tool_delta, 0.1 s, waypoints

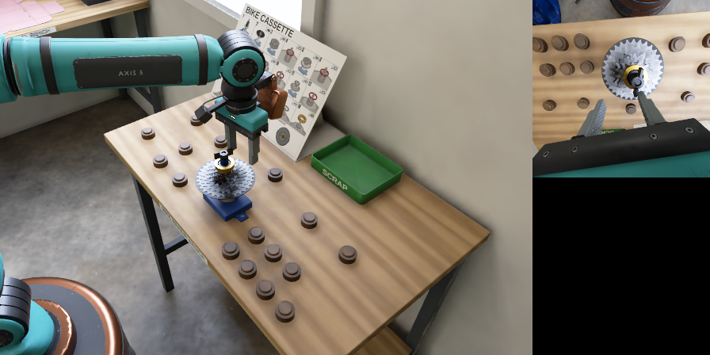R -49 624 743, 0 100 0, -73 0 68, 56. Base. Camera 789, 0 69 73, 100 0 0

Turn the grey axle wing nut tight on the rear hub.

R536480500500500503499 B500500500
